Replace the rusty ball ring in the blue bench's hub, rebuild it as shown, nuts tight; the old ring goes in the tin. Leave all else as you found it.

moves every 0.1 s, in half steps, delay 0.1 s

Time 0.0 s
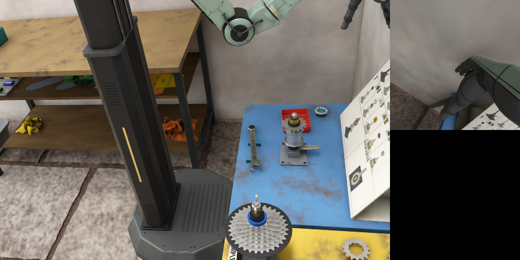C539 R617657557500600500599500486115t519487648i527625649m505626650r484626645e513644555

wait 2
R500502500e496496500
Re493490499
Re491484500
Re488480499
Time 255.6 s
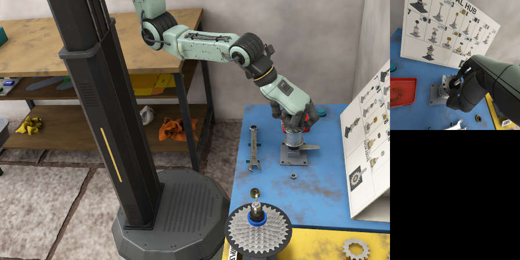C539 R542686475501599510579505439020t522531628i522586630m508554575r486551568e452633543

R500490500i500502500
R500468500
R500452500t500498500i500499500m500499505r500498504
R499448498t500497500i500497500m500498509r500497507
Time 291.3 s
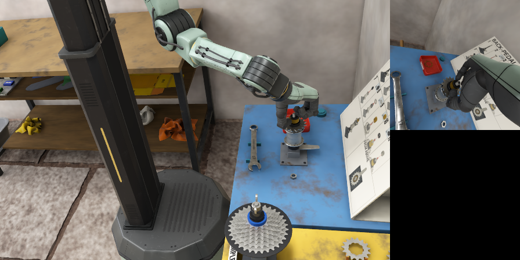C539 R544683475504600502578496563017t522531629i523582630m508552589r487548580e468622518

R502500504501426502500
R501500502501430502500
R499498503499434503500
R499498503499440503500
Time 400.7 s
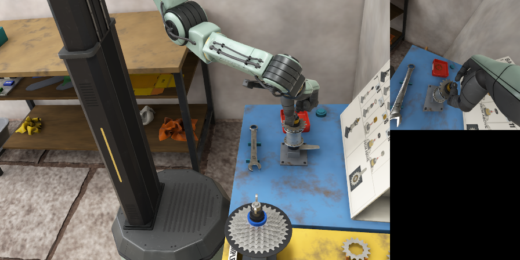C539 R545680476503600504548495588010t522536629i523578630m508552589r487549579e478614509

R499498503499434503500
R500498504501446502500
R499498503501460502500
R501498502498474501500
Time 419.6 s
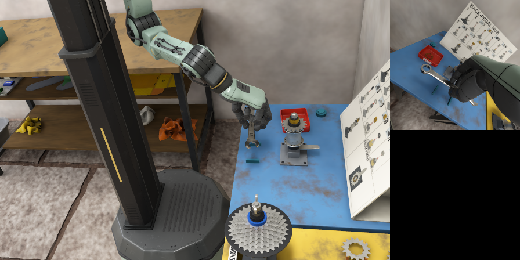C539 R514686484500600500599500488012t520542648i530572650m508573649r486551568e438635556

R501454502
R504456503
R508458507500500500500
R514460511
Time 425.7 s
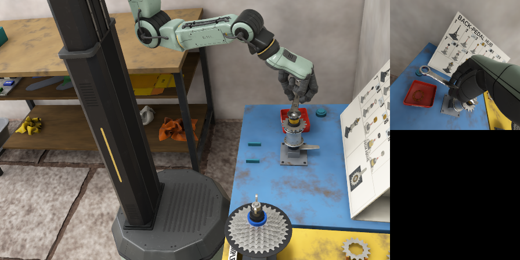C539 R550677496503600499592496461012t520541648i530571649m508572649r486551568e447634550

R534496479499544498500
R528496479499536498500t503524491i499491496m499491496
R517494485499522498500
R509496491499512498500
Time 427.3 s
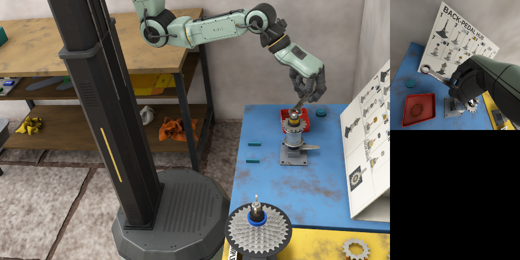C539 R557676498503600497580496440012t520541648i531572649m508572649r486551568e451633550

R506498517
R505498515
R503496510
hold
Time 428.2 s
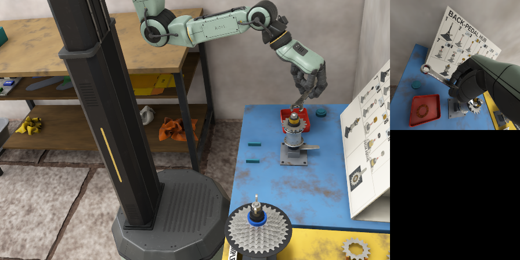C539 R558676501503600497580496440012t520541648i531572649m508572649r486551568e451633551

R498472501
R487470495500496500500
R475474490501492502500
R464482486501488502500
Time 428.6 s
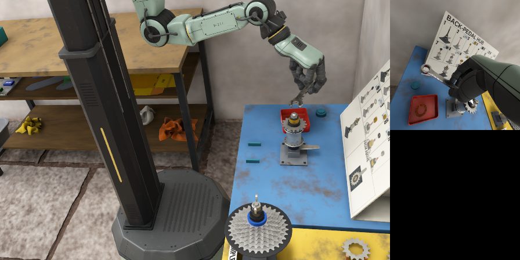C539 R557671501503600497581496442012t520541648i531572649m508572649r486551568e451634551

R456492484501484502500
R453498481501482502500
R453498481501482502500
R454498483501484502500
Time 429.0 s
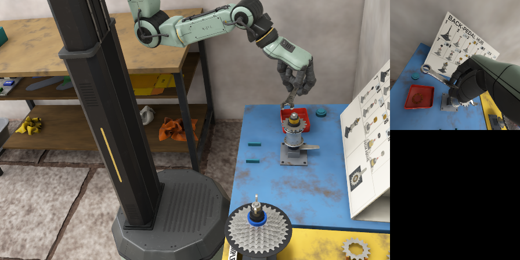C539 R546670497502600498589497454012t520541648i531572649m508572649r486551568e445634552

R454498483501484502500
R455498482500484500500
R454500483501484502500
R453498481501484502500
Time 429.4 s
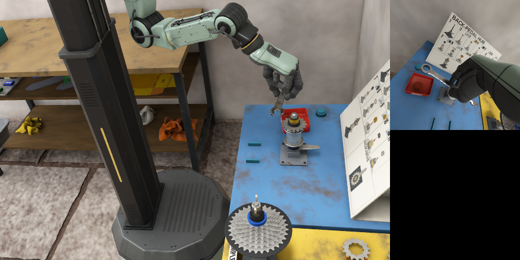C539 R537670493502600499593497464012t520541648i531572649m508572649r486551568e442634553

R454496480501482502500
R455498482501482502500
R454500483501484502500
R454500483499484503500
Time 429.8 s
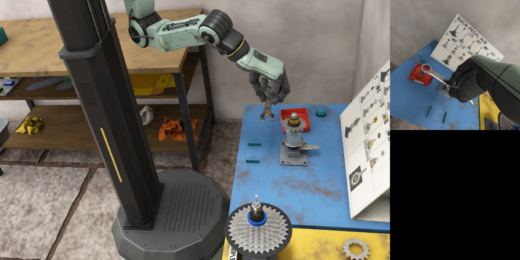C539 R527670489502600500597498477012t520541648i531572649m508572649r486551568e440634554

R454502483499484503500
R458510483501484502500
R464522486501486502500
R475534490501492502500
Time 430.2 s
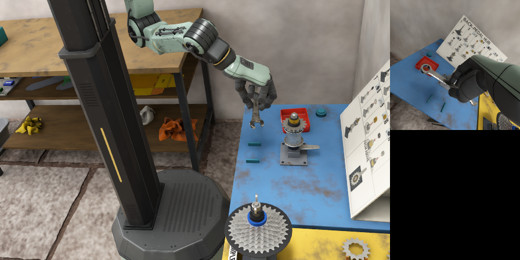C539 R517672485501600500599499489012t520541648i531572649m508572649r486551568e440634554

R484544495501496502500
R492546497
R497546499498498501500
R498548501
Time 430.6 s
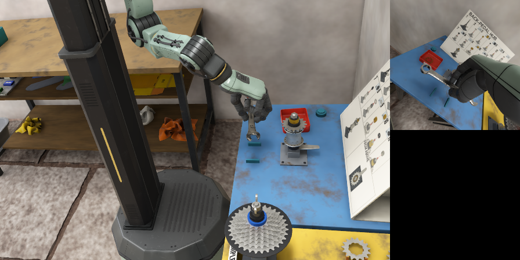C539 R514683484500600500600500493012t520541648i531572649m508572649r486551568e439634554

R500548500
R500546500
R500546500
R500548500
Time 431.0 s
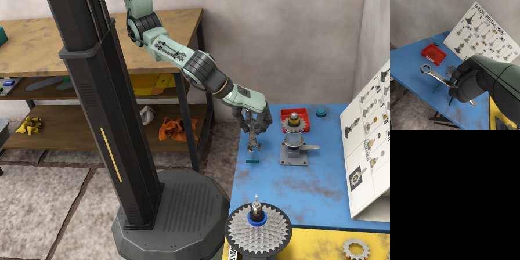C539 R514693484500600500600500493012t520541648i531572649m508572649r486551568e439634555

R500546500
R500544500
R498542501
R498534501
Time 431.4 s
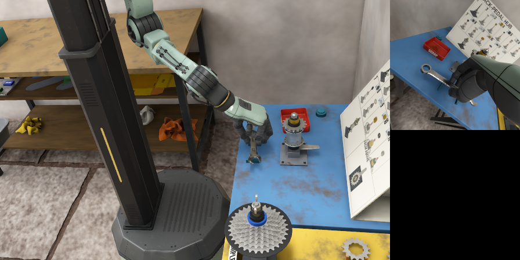C539 R514704484500600500600500493012t520541648i531572649m508572649r486551568e439634554

R500524500
R500518500
R499514503
R500506500
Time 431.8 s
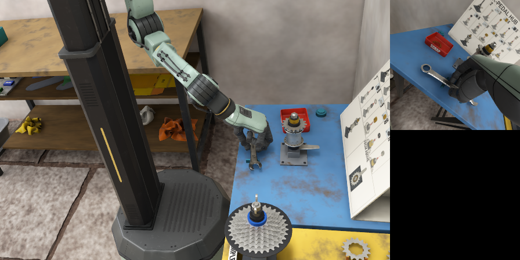C539 R514710484500600500600500493012t520541648i531572649m508572649r486551568e440634553

hold
hold
hold
R498500501t502512496i499494498m500495498
Rt501500500i500499500m500499500
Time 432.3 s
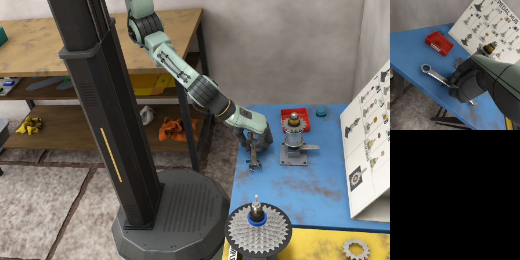C539 R514710484500600500600500493012t520541648i531572649m508572649r486551568e440634553

Rt500499500i500501500m500501500
hold
Rt500500499i500501500m500501500
Ri500501500m500501500
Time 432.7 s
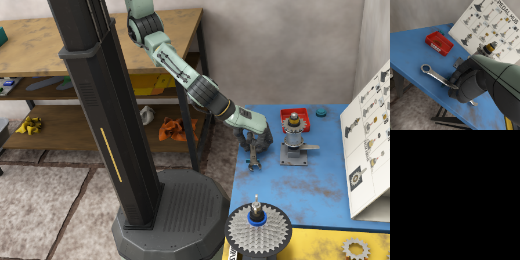C539 R514710484500600500600500493016t520539648i531574649m508574649r486551568e440634553

Rt500495500i500505500m500505500r500500501
Rt500489500i500509500m500509500r500498506
Rt500487500i500512500m500511500r500499506
Rt500489500i500510500m500510500r500499506
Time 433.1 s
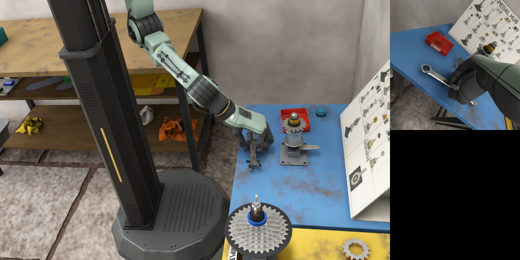C539 R514710484500600500600500493029t520532648i531580649m508581649r487550571e440634553

Rr500499506
Rt500498501r500499505
Rr500499504
hold
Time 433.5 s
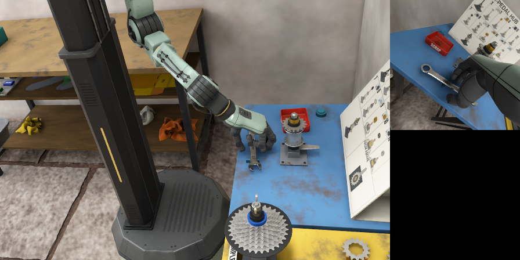C539 R514710484500600500600500493045t520524648i531588649m508588649r487549577e440634553

R500486500
R500464500r500500501
R496448504500508500500
R487438511500522500500
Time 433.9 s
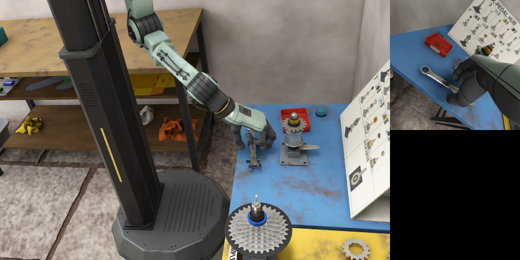C539 R514707484500600500600500493045t520524649i531588649m508589649r487549579e439634554

R481434516500534500500
R475436521502542499500
R471438523502546499500
R472440521500548500500
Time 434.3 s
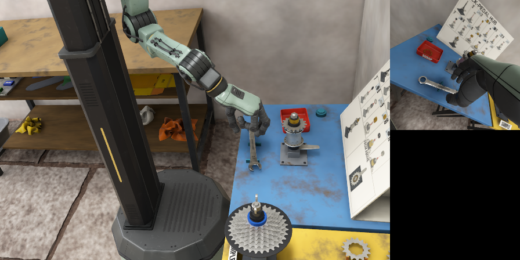C539 R510693487501600500595499470045t520524649i531588649m508589649r487549580e433634564

R477448516501542502500
R482462513501532502500
R489478510500518500500
R497492504500506500500
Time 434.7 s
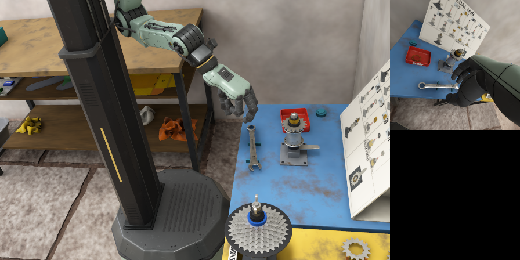C539 R504681491500600500581500442045t520524649i531588649m508589649r487549580e425632573

hold
hold
hold
hold
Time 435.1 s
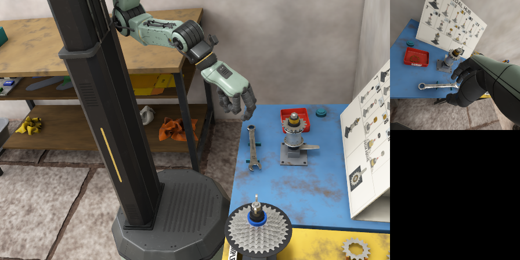C539 R504680492500600500580500439045t520524649i531588649m508589649r487549580e425632574

hold
hold
hold
hold
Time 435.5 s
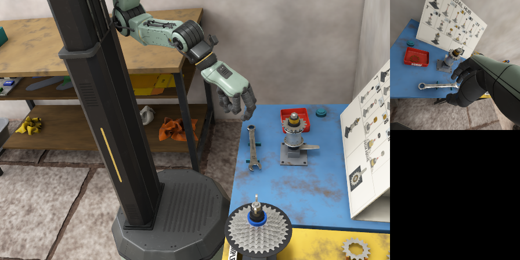C539 R504680492500600500580500440045t520524649i531588649m508589649r487549580e425632574

hold
hold
hold
hold
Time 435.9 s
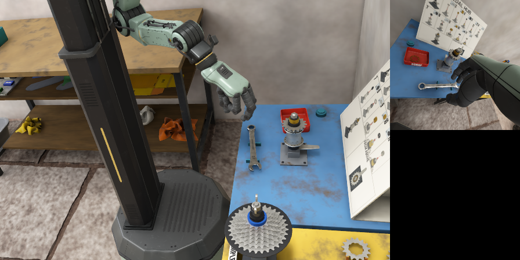C539 R504680492500600500580500440045t520524649i531588649m508589649r487549580e425632574

done
